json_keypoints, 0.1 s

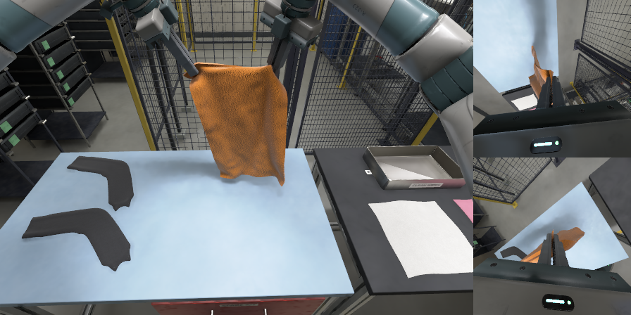R 739 -117 1281, 26 17 -95, -67 -68 -30, 5. L 742 93 1299, 25 -41 -88, 97 4 25, 3. Base. Camera 141 -3 1544, 72 -3 -69, -4 -100 0
{"right": {"points": [708.6, -137.2, 1395.1, 747.8, -108.8, 1284.6, 731.1, -125.8, 1277.2]}, "left": {"points": [712.0, 141.8, 1404.2, 753.0, 93.1, 1301.8, 730.7, 92.0, 1296.0]}, "base": [0.0, 0.0, 0.000]}

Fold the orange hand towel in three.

{"right": {"points": [708.7, -138.7, 1396.3, 746.5, -112.2, 1285.1, 733.1, -125.8, 1279.1]}, "left": {"points": [712.4, 143.1, 1403.2, 752.9, 94.6, 1300.6, 732.2, 93.6, 1295.1]}, "base": [0.1, 0.0, 0.000]}
